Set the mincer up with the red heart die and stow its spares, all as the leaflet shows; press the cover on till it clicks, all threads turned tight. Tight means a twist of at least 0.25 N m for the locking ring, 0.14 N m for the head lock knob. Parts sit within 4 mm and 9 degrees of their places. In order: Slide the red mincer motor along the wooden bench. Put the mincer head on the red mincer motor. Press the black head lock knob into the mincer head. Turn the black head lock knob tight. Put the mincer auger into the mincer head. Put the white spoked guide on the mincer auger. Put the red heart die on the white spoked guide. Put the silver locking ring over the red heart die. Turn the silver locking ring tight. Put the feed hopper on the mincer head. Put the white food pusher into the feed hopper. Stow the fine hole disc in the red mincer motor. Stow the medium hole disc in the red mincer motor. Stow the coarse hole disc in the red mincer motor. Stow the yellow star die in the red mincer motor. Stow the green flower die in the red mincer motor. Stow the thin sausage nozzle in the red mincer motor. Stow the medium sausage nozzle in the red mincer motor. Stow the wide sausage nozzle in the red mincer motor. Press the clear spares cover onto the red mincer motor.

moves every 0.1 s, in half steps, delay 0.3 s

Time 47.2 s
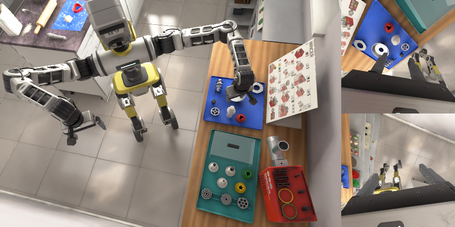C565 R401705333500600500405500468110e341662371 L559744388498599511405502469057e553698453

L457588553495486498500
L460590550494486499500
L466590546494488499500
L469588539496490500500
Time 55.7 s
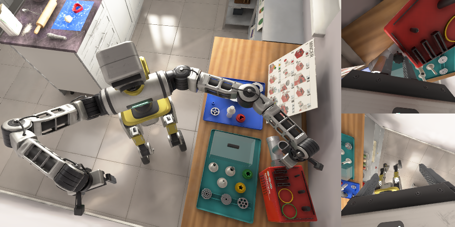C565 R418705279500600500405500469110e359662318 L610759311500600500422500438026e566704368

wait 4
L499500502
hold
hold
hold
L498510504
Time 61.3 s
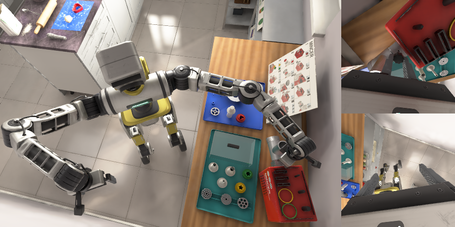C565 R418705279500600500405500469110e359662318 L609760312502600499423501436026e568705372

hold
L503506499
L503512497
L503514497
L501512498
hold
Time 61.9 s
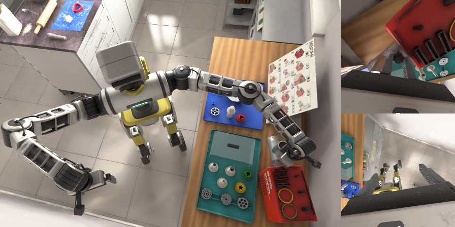C565 R418705279500600500405500469110e359662318 L609761312502600499423501436026e567705372

hold
hold
L500508500
L500516500
hold
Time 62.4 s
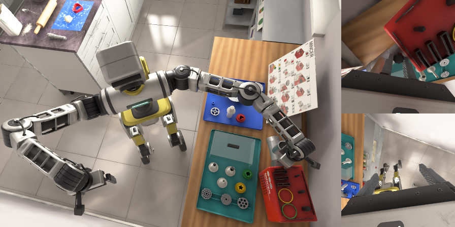C565 R418705279500600500405500469110e359662318 L610763312502600499423501436026e567706371

L500504500
hold
L499500502
L499500502500506500500
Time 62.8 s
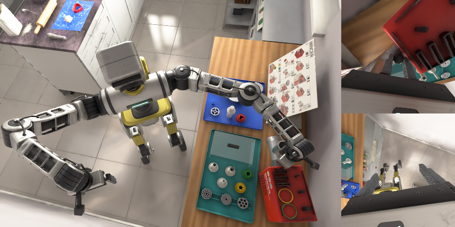C565 R418705279500600500405500469110e359662318 L610765312502600499423501436026e567707371

L501500503500546500500
L501500503500588500500
L501500503500608500500
L501500503500612500500
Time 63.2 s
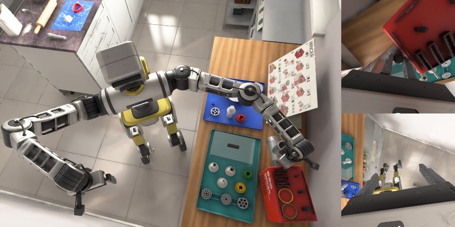C565 R418705279500600500405500469110e359662318 L610765312502600499423501437026e567707371

L502500501500612500500
L502500501500606500500
L500500500500568500500
L497500501500518500510e499492502
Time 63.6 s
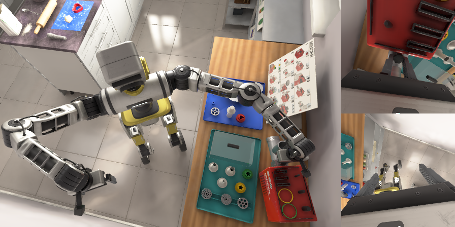C565 R418705279500600500405500469110e359662318 L610765312501600498400501505026e567707371

L497500503500458500505
L498500499500412500500
L498500499500392500500
L497500501500388500500
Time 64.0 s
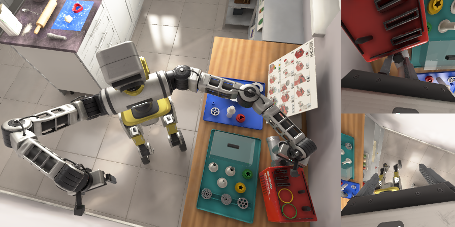C565 R418705279500600500405500469110e359662318 L610765312499600498414500551036e567707370

L497498501500388500500
L496500498500396500500
L497500497500434500500
L500500500500484500469
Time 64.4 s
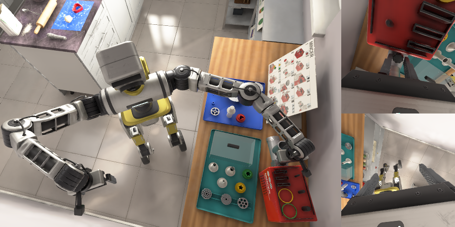C565 R418705279500600500405500469110e359662318 L610765312501600498400501491031e567706372

L503500499500544500500
L504500500500588500500
L504500500500608500500
L503500499500614500500
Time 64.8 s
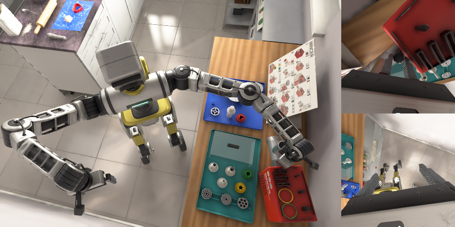C565 R418705279500600500405500469110e359662318 L609765312502600499422501437026e567706371

L503500497498614499500
L502500496500604500500
L499500497500566500500
L496500498500518500510
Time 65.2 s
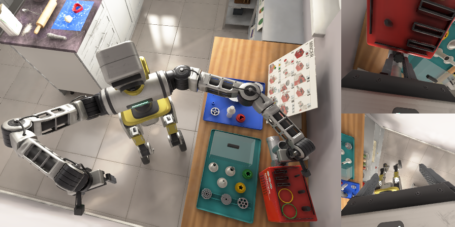C565 R418705279500600500405500469110e359662318 L610765312501600498400501506026e567707371

L494500499500458500505
L496500500498410499500
L499500502500390500500e501492507
L497500501499388502500
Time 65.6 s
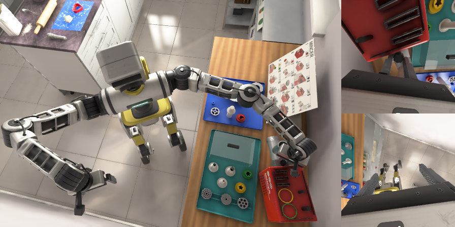C565 R418705279500600500405500469110e359662318 L611765312500600498414501552036e567708370

L496500498500390500500
L498500499500396500500
L498500499500434500500
L500500500500484500469
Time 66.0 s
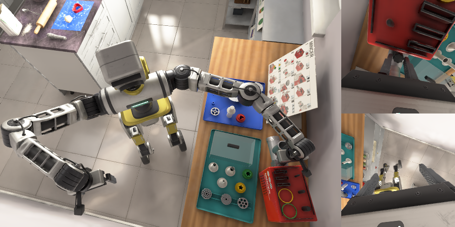C565 R418705279500600500405500469110e359661318 L610765312501600498402501481031e567706371

L502500501500542500500
L502500501500588500500
L504500500500608500500
L503500499500612500500
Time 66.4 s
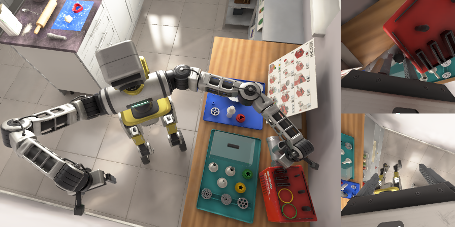C565 R418705279500600500405500469110e359661318 L610765312502600499422501437029e567706371

L503500499500612500500
L501500498500606500500
L499500497500566500500
L496500498500516500510
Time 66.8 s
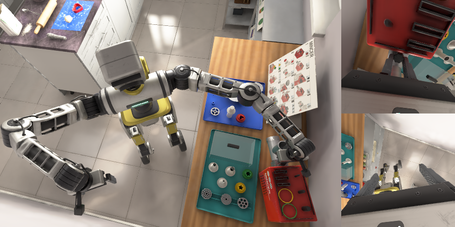C565 R418705279500600500405500469110e359661318 L610765312501600498400501505026e567707371

L496500500500458500505
L496500500500412500500e501492507
L497500501500392500500
L497500501500388500500
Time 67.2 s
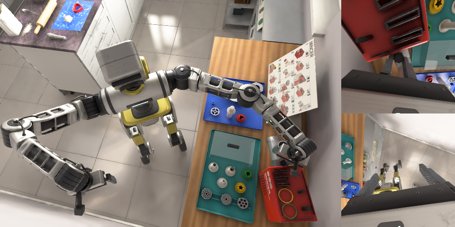C565 R418705279500600500405500469110e359661318 L611765312500600498414501551031e567708370

L497498501500388500500
L498500499500396500500
L498500499500434500500
L498500499500484500469
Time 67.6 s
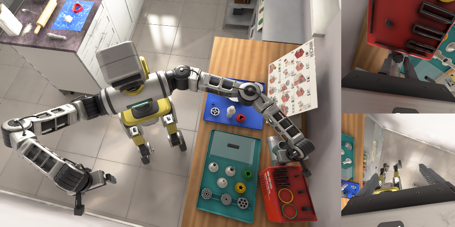C565 R418705279500600500405500469110e359662318 L610765312501600498400501491031e567707371

L502500501500544500500
L504500502500588500500
L504500500500608500500
L503500499500612500500
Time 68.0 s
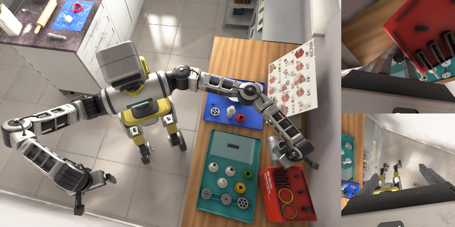C565 R418705279500600500405500469110e359662318 L610765312502600499422501437026e567706371

L503500499500612500500
L501500498500604500500
L499500497500566500500
L496500498500524500500
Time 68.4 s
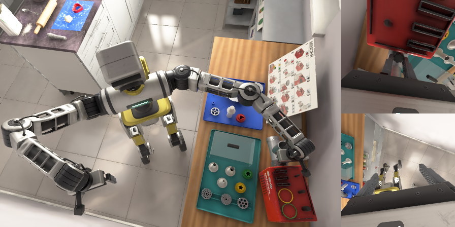C565 R418705279500600500405500469110e359662318 L610765312501600498400501495026e567707371

hold
hold
L494500499500454500510
L494500499500408500505e501492507
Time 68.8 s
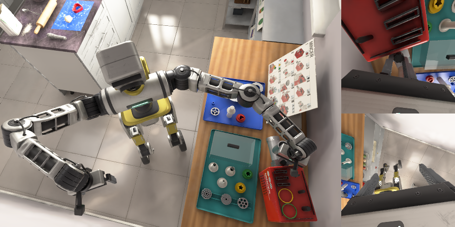C565 R418705279500600500405500469110e359662318 L611765312500600498415501552026e567708370

L496500500500390500500
L497500501500388500500
L498500499498388499500
L498500499498394499500
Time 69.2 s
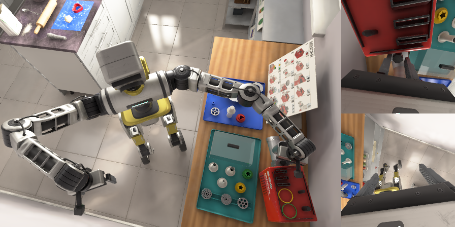C565 R418705279500600500405500469110e359662318 L610765312501600498403501523031e567707371

L498500499500434500500
L500500500500484500469
L502500501500542500500
L504500502500588500500
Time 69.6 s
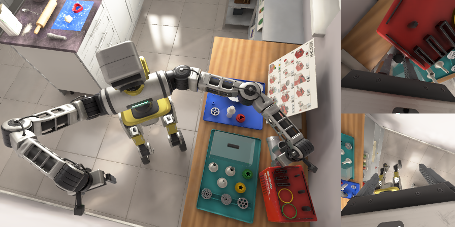C565 R418705279500600500405500469110e359662318 L610765312502600499412501452031e567706372

L504500500500610500500
L503500499500612500500
L503500499500612500500
L501500498500604500500
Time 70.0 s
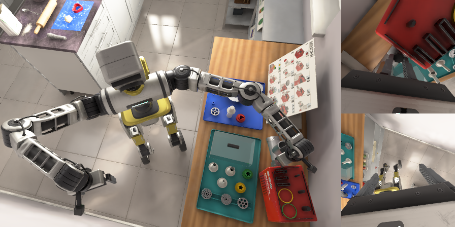C565 R418705279500600500405500469110e359662318 L610765312502600499407501464026e567707372

L499500497500566500500
L496500498500518500510
L496500500500458500505
L496500500500412500500e502492505
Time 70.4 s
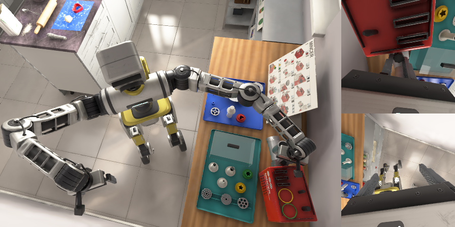C565 R418705279500600500405500469110e359662318 L611765312500600498410501544026e567708371

L497500501500392500500
L497500501500388500500
L497500501499388502500
L498500499499396502500
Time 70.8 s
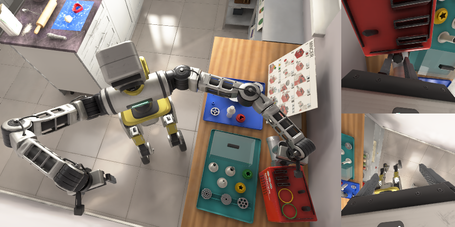C565 R418705279500600500405500469110e359662318 L610765312501600498403501522031e567707371

L498500499500434500500
L498500499500484500469
L502500501500542500500
L504500502500588500500
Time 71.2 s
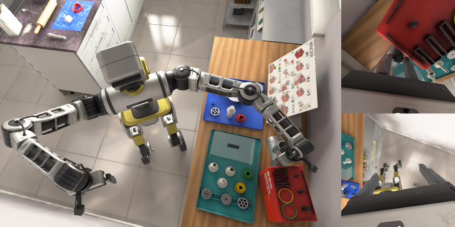C565 R418705279500600500405500469110e359662318 L610765312502600498417500444031e567706372

L504500500500608500500
L503500499501612498500
L503500499501612498500
L501500498500606500500
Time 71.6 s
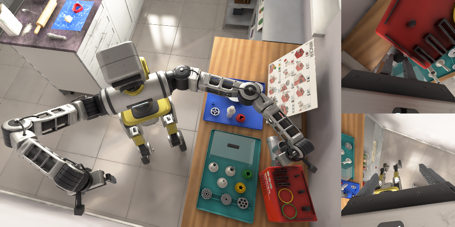C565 R418705279500600500405500469110e359662318 L610765312501600498406501465026e567707372

L499500497500566500500
L496500498500516500510
L496500500500458500505
L496500500500412500500e502492510
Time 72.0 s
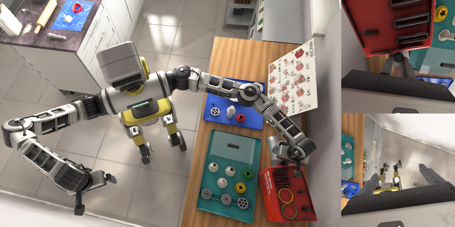C565 R418705279500600500405500469110e359662318 L611765312500600498410501544026e567708371

L497500501500392500500
L497500501500388500500
L498500499500388500500
L498500499500396500500
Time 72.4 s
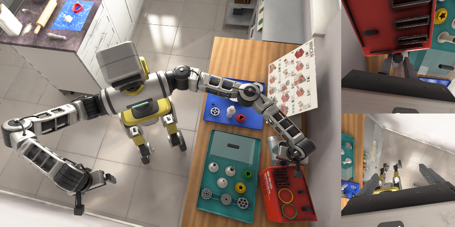C565 R418705279500600500405500469110e359662318 L610765312500600498405501532031e567707371

L498500499500434500500
L500500500500484500469
L503500499500544500500
L504500502500588500500
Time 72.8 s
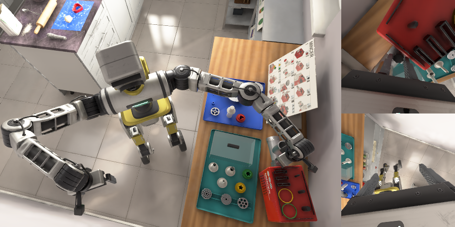C565 R418705279500600500405500469110e359662318 L610765312502600499412501452031e567707371

L504500500500608500500
L503500499500614500500
L501500498500614500500
L501500498500604500500
